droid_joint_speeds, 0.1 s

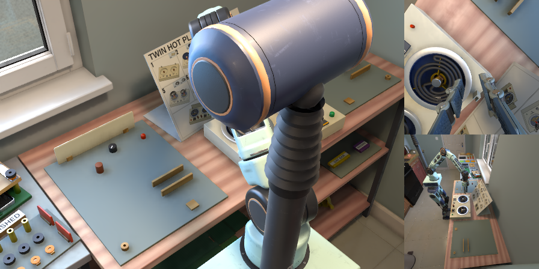R joints 9 45 -31 85 25 57 -12, 521 -280 143, 0 -1 -100, 57 82 0, 32. Torso joints 439. Base. Camera -345 502 1085, 58 -47 -67, -64 -77 -1

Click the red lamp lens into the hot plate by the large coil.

[-0.18, 0.05, 0.25, -0.19, -0.10, 0.05, -0.25, 0.77, 0.000, 0.000, 0.000, 0.00]
